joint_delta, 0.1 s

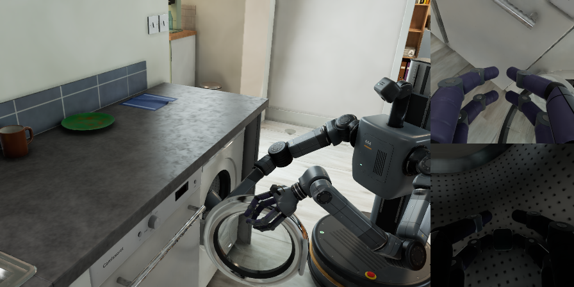R joints 55 34 -83 47 32 -53 -159, 827 -512 252, 39 -49 -78, -90 -38 -21, 30, tips 22 -25 176, 22 25 176, -22 25 176, -22 -24 176. L joints 43 23 -16 97 -139 81 -73, 780 89 672, 67 -36 -65, -24 -93 26, 11, tips 22 15 176, 22 -15 176, -22 -15 176, -22 15 176. Torso joints 192. Camera 1379 1013 1445, -39 -82 -41, -91 42 3

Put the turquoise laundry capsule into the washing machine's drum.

R500500500499500501500516t500489500i500510500m500502498r500497498 L500500500500500500500501t500500500i500500500m500500500r500500500
